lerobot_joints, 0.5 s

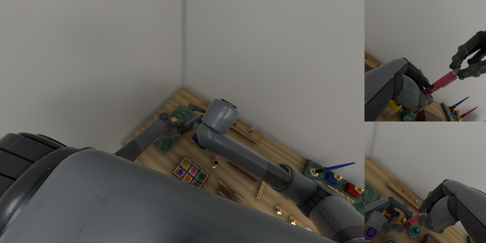R joints 29 27 -64 125 0 -109 87, 438 -16 232, 2 0 -100, 96 -26 2, 5, tips 17 34 124, 24 56 125, 6 57 125, -14 43 57. L joints -7 18 -20 96 111 -44 -10, 440 -12 142, -17 -98 -1, -98 17 -1, 8, tips 17 -34 123, 25 -59 125, 6 -59 124, -14 -42 56. Torso joints 790. Base. Head 20 60. Camera 113 22 728, 47 17 -87, 34 -94 0
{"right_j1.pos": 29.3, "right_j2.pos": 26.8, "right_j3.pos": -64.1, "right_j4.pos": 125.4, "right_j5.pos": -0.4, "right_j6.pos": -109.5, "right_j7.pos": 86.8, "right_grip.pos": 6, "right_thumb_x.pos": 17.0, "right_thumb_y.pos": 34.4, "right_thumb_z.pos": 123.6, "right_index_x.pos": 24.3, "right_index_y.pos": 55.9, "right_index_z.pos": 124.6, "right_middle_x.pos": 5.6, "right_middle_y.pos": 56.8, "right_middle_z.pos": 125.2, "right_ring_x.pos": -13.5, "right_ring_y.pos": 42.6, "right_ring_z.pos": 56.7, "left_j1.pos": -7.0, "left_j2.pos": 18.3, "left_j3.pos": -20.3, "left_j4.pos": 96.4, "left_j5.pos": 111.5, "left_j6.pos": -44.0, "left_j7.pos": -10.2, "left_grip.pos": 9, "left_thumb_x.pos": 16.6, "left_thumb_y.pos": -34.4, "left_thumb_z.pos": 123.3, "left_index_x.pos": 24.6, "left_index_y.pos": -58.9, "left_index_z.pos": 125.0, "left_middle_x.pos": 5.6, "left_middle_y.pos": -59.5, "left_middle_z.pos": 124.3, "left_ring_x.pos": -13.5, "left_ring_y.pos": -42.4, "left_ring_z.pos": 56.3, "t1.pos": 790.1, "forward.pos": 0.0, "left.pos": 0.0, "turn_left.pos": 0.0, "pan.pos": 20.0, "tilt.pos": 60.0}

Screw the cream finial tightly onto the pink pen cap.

{"right_j1.pos": 29.2, "right_j2.pos": 27.9, "right_j3.pos": -64.3, "right_j4.pos": 126.1, "right_j5.pos": 0.1, "right_j6.pos": -107.8, "right_j7.pos": 85.2, "right_grip.pos": 9, "right_thumb_x.pos": 16.8, "right_thumb_y.pos": 32.2, "right_thumb_z.pos": 123.7, "right_index_x.pos": 24.3, "right_index_y.pos": 58.0, "right_index_z.pos": 124.7, "right_middle_x.pos": 5.6, "right_middle_y.pos": 59.0, "right_middle_z.pos": 125.4, "right_ring_x.pos": -13.4, "right_ring_y.pos": 42.6, "right_ring_z.pos": 56.6, "left_j1.pos": -7.0, "left_j2.pos": 18.3, "left_j3.pos": -20.3, "left_j4.pos": 96.5, "left_j5.pos": 111.5, "left_j6.pos": -44.0, "left_j7.pos": -10.1, "left_grip.pos": 0, "left_thumb_x.pos": 20.1, "left_thumb_y.pos": -55.1, "left_thumb_z.pos": 115.5, "left_index_x.pos": 23.6, "left_index_y.pos": -45.0, "left_index_z.pos": 119.8, "left_middle_x.pos": 5.6, "left_middle_y.pos": -51.0, "left_middle_z.pos": 120.7, "left_ring_x.pos": -13.3, "left_ring_y.pos": -41.6, "left_ring_z.pos": 56.8, "t1.pos": 790.1, "forward.pos": 0.0, "left.pos": 0.0, "turn_left.pos": 0.0, "pan.pos": 19.9, "tilt.pos": 59.9}
